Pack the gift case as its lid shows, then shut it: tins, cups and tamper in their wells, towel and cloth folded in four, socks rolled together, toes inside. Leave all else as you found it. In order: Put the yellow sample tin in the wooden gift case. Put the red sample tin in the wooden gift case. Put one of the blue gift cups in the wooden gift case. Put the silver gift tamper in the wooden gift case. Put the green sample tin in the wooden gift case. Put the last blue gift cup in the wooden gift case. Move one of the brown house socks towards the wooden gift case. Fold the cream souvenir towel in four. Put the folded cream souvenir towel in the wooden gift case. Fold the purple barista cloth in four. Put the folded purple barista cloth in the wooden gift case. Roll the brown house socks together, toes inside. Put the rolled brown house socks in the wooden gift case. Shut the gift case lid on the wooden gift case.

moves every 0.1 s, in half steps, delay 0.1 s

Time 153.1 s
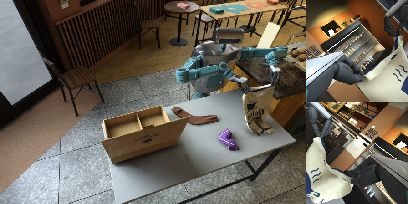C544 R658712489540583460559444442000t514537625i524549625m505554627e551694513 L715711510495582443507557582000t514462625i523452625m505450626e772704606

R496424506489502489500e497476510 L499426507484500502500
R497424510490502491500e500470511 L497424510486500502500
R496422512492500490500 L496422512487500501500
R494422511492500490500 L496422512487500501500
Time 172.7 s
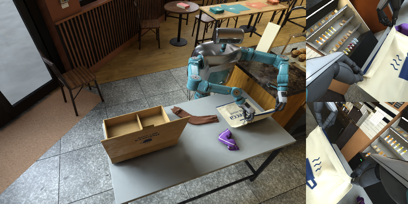C544 R665751462514598486568480430000t513537625i523549625m505553626e571704504 L728751483498598481510519598000t514461625i523452625m505450626e764712581

R516510450493500494500 L519510451489500500500
R514506455493500494500 L517506456491500499500
R513504462493500494500 L513504464494500500500
R512502467493500494500 L512504467494500500500
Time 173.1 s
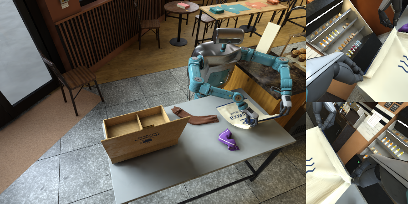C544 R669753451518597481567474431000t513537625i523549625m505554626e576707503 L732753472497596473510527596000t514461625i523452625m505450626e761714576

R511504469496500495500 L512504467494500500500
R510504468496500495500 L511504469494500500500
R510502468496500495500 L511502469492498501500
R510504468496500495500 L513502469492498501500
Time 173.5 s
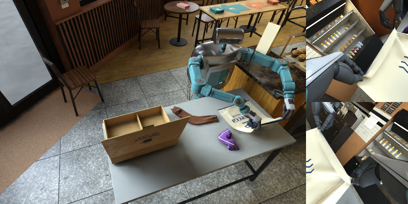C544 R672754443522595477566468432000t513537625i523549625m505554626e580710503 L734754464497595469510531594000t514462625i523452625m505450626e758716572

R510504468494500496500 L513504469494500500500
R509504470494500496500 L511504469494500500500
R508502473496500495500e520502501 L510502472494500500500
R507502480 L507500480496500500500
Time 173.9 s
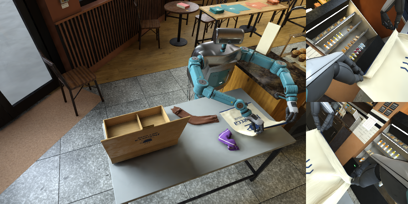C544 R674754436525593474565464433000t513537625i523549625m505554626e584712502 L737754457496593464509536593000t514462625i523452625m505450626e755718569

R505500487497500499500 L505502487497500499500
hold
R501500497
hold
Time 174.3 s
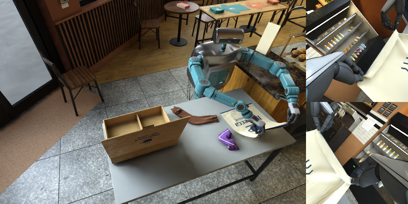C544 R675755433526593473565463434000t513537625i523549625m505554626e587712503 L738755455496593463509537592000t514462625i523452625m505450626e753719566

hold
hold
R497496508 L499496507502500499500
R493492516503500503500 L493492516504500498500
R489486531507500506500 L489486531508500499500e516480517
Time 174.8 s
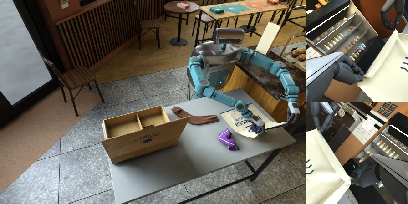C544 R675754434526593474565463433000t513537625i523549625m505554626e586712502 L737754456496593464509537593000t514462625i523452625m505450626e753718567

R487484542508500510500 L486484540513500499500e519474520
R482480546510500509500 L482480546513500499500
R483482548510500509500 L481482549514500498500
R483478548511500511500 L483480548514500498500
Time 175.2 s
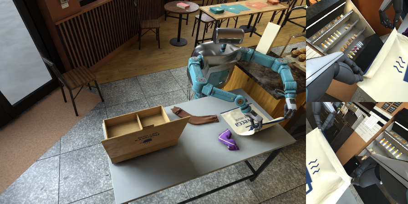C544 R671751443520596479567471431000t513537625i523549625m505554626e582708503 L734751465497596471510529595000t514462625i523452625m505450626e757714571

R484480550511500511500 L483480548515500500500
R484486550510500509500e484472504 L483484548515500500500
R483494548510500509500 L483492548513500499500
R482502546508500508500 L482504546511500500500
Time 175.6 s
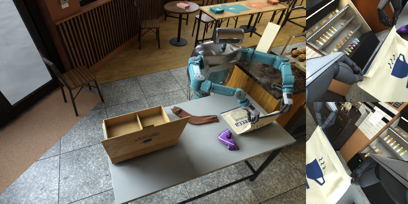C544 R668747454513598486568481429000t513537625i523549625m505554626e577703504 L730747476498598481509519598000t514461625i523452625m505450626e760710575

R484512545508498508500 L484512545511500500500
R486518545508498508500 L483516544510500498500
R484518545507500506500 L484516545508500499500
R484518545507500506500 L484518545508502499500e509496518
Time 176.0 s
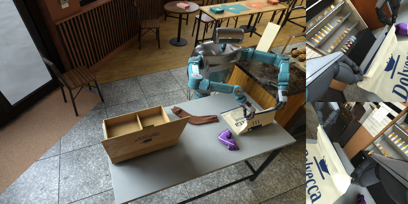C544 R665749463509599491569488429000t513537625i523549625m505553626e573701504 L727749485499599487509513599000t514461625i523452625m505450626e763710580

R484518545507500506500 L484518545509502501500e509494518
R484518545507500506500 L483518544509500501500
R484518545507500506500 L484520545510500498500
R485516543507500506500e493492503 L484518545510500498500
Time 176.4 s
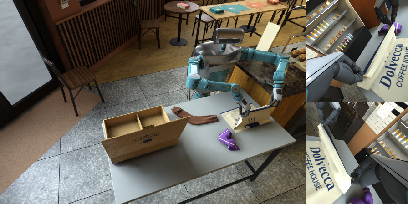C544 R661753473505600495570493428000t513537625i523549625m505553626e570701505 L724753495499600493510507599000t514461625i524452625m505450626e765709584

R486516540505500507500 L485516543508500499500
R490510532504500505500 L489512531506500500500
R491508521503500503500 L493508520504500500500
R495504509 L496504510
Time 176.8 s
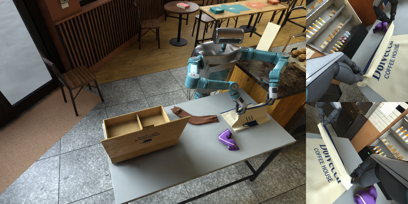C544 R658757482501600499570499428000t513537625i523549625m505553626e568700505 L720757504500600499510501600000t514461625i524452625m505450626e767710587

R499502503
hold
hold
hold
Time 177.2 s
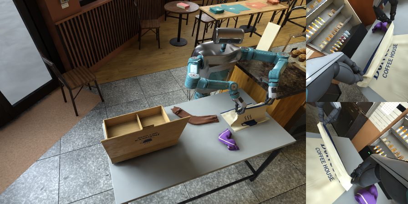C544 R658757483500600500569500428000t513537625i523549625m505553626e567701505 L720757505500600500510500600000t514461625i524452625m505450626e767710588

hold
hold
R500490500 L501490497
R499478498497500497500 L501478497496500500500
R500456496493500494500 L501456497489500500500
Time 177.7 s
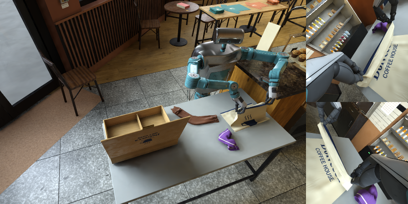C544 R658756483500600500570500428000t513537625i523549625m505553626e567700505 L720756505500600500510500600000t514461625i524452625m505450626e767710588

R500438496492498490500 L503440497487500501500
R500428496489498489500 L503428497486500502500
R500426496489500489500e483470511 L503424497486500502500e504474516
R499422498489500489500e483468511 L502422499486500502500e502470514
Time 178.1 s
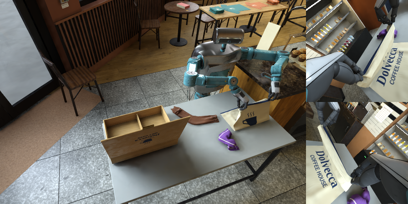C544 R658742482508599492570489429000t513537625i523549625m505553626e564697507 L720742503499599489510511599000t514461625i524452625m505450626e768707590

R498424505489500489500e486470512 L500424506486500502500
R494424511490500491500 L496426512487500501500
R492426518492500492500 L494426518487500501500
R491426521492500492500 L493426520489500500500
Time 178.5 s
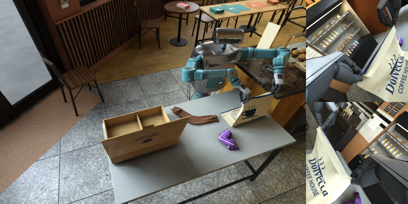C544 R658728483514598485568480430000t513537625i523549625m505553626e561690510 L720728504498598480510520598000t514461625i523452625m505450626e768701593

R491426521492500492500 L494426522490500502500
R491426521492500492500 L492426523490500502500
R492426523493500494500e488468518 L492426523489500500500
R492426523493500494500e491466519 L492426523489500500500
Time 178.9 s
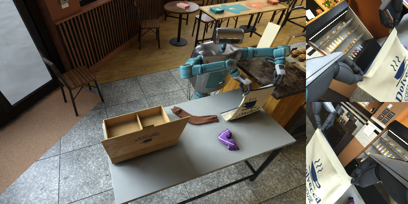C544 R656710487520596479567471431000t513537625i523549625m505554626e558685513 L719710509497596471509529595000t514461625i523452625m505450626e769697597

R491426521492500492500e491470519 L494426522490500502500
R491430521492500492500 L494428522492500501500
R490432523493500494500 L491432525492500501500
R490438528496500495500 L491438530492500501500e495474515
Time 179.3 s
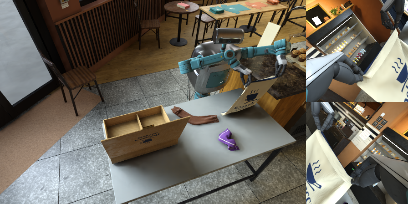C544 R654694492525593474565464433000t513537625i523549625m505554626e556679517 L717694514496593464509536593000t514462625i523452625m505450626e768692599

R490444532496500495500 L490444532494500500500
R488448535496500495500 L488448533496500500500
R486450534497500497500 L488450533496500500500
R487450536497500497500 L488450535496500500500
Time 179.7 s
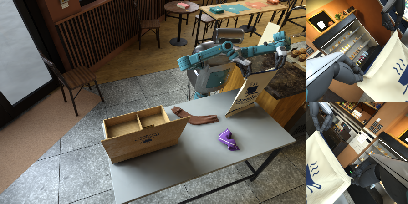C544 R652682499528592471564460434000t513537625i523549625m505554627e555674520 L715682521496592460509540591000t514462625i523452625m505450626e767687601

R489450537497500497500 L489452537496500500500
R488458535497500497500 L488458535496500502500
R487466536e491480521 L487466536496500502500
R487478536499500498500 L487478536
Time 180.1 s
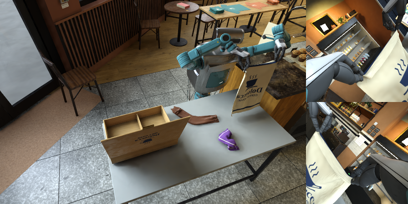C544 R650672507530590469563457435000t513537625i523549625m505554627e554670523 L712672528496590457509543590000t514462625i523452625m505450626e766683603

R487488536 L487490538
R487496538 L487496538
R487496538e495498504 L487498538
R487498536e501502497 L487496536
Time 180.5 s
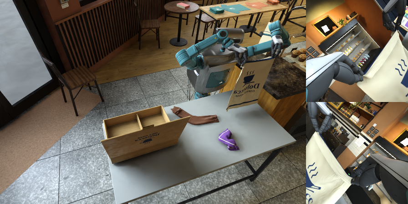C544 R647670515531590469563456435000t513537625i523549625m505554627e552667527 L709670536496590456509544589000t514462625i523452625m505450626e766681606

R487498531 L488498533
R492498523 L492498523
R495498515 L495498515
R499500507 L499500507
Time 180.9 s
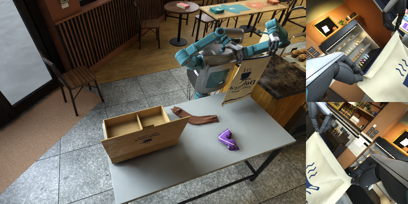C544 R645669521531590469563456435000t513537625i523549625m505554627e552667527 L707669542496590456509544589000t514462625i523452625m505450626e766680608

Le500498511
hold
hold
hold
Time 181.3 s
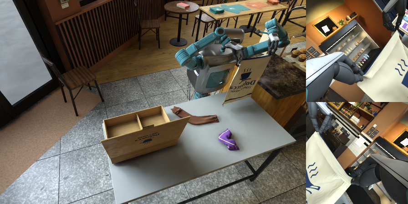C544 R644669521531590469563456435000t513537625i523549625m505554627e552667528 L707669543496590456509544590000t514462625i523452625m505450626e765680610

hold
hold
hold
hold
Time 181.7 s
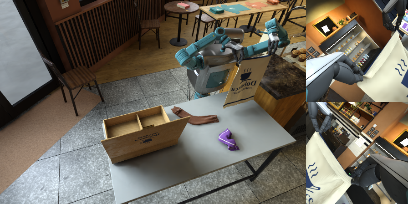C544 R644669521531590469563456435000t513537625i523549625m505554627e552667528 L707669543496590456509544590000t514462625i523452625m505450626e765680610

hold
hold
hold
hold
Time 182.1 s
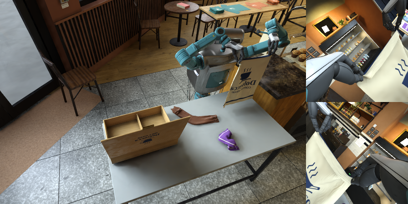C544 R644669521531590469563456435000t513537625i523549625m505554627e552667528 L707669543496590456509544590000t514462625i523452625m505450626e765680610

hold
hold
hold
hold
